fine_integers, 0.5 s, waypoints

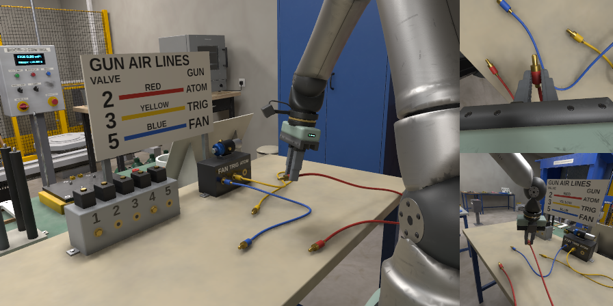R 417 -261 132, 10 17 -98, 84 -54 -1, 14. Camera -15 423 411, 65 -71 -26, -74 -67 -4
41694,-26087,13183,-26540,-14568,-2604,1391

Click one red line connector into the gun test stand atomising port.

53396,-34851,13169,-30143,-6683,-2917,0
